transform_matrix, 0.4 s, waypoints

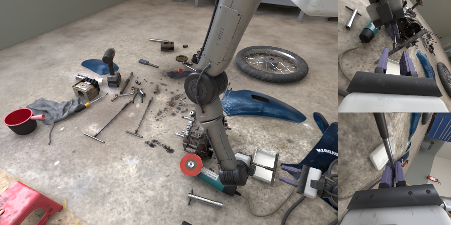R 35 -104 141, -72 49 -49, -55 3 84, 8. L 92 12 173, -43 -87 -26, -84 27 48, 30. Base. Camera 541 -349 839, -73 -11 -68, -16 99 0
right matrix: -0.427 -0.546 -0.721 0.035 -0.869 0.027 0.494 -0.104 -0.250 0.837 -0.486 0.141; gripper: 0.008
left matrix: 0.343 -0.837 -0.427 0.092 -0.417 0.272 -0.867 0.012 0.842 0.475 -0.256 0.173; gripper: 0.030
base: 0.000 0.000 0.000

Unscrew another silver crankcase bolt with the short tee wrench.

right matrix: -0.425 -0.545 -0.723 0.034 -0.871 0.028 0.491 -0.106 -0.248 0.838 -0.487 0.141; gripper: 0.000
left matrix: -0.232 -0.874 -0.426 0.078 -0.165 0.467 -0.869 -0.015 0.959 -0.131 -0.253 0.165; gripper: 0.000
